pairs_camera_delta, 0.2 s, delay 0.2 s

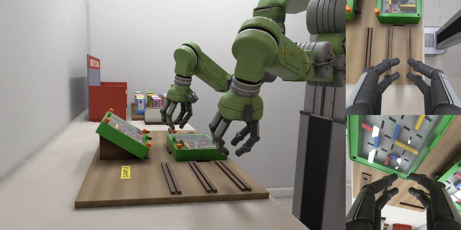R 6 31 1036, -18 93 34, -81 6 -58, 23, tips 18 -19 147, 18 20 146, -18 19 146, -18 -19 146. L 137 73 672, -8 83 55, 99 0 15, 16, tips 18 16 146, 18 -16 146, -18 -16 146, -18 15 147. Base. Camera 277, 2 -99 -15

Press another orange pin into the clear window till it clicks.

R: position x=-3 y=-16 z=+115 rotation rx=+0.4 ry=+16.7 rz=+1.7 grip=+1 index index_x=+0 index_y=+0 index_z=+0 middle middle_x=+0 middle_y=+0 middle_z=+0 ring ring_x=+0 ring_y=+1 ring_z=+0 | L: position x=+0 y=+0 z=+0 rotation rx=-0.1 ry=+0.0 rz=+0.0 grip=-1 thumb thumb_x=+0 thumb_y=+0 thumb_z=+0 index index_x=+0 index_y=+0 index_z=+0 middle middle_x=+0 middle_y=+0 middle_z=+0 ring ring_x=+0 ring_y=+0 ring_z=+0 | base forward=+0 left=+0 turn_left=+0.0
